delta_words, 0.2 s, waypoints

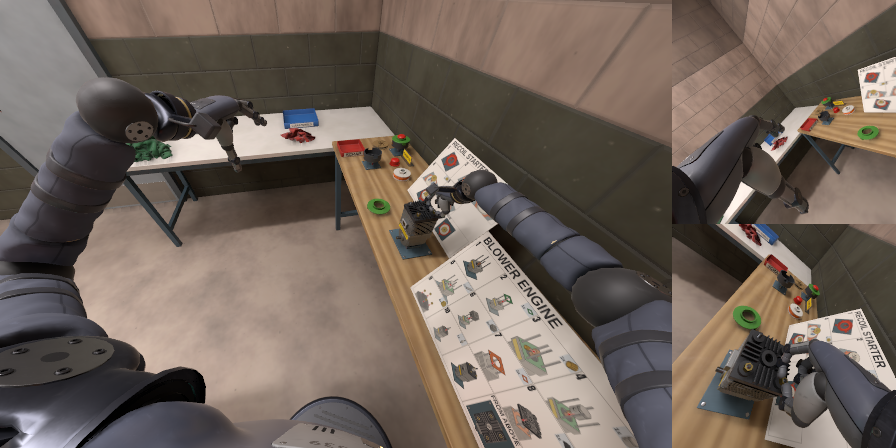R 333 525 548, 1 100 0, -1 0 100, 0, tips 11 37 107, 26 53 108, 7 45 69, -10 42 62, -22 41 56. L -189 230 460, 17 88 44, -32 47 -83, 96, tips 15 13 123, 24 -106 124, 6 -106 126, -10 -40 66, -22 -39 60. Base. Camera 1556, 0 72 69, 100 0 0

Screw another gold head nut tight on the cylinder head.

R down 1 tipaway 0t505504497i497496497m500500499r500500500l500500500 L right 0t500500500i500500500m500500500r500500499l501500500 B500500500
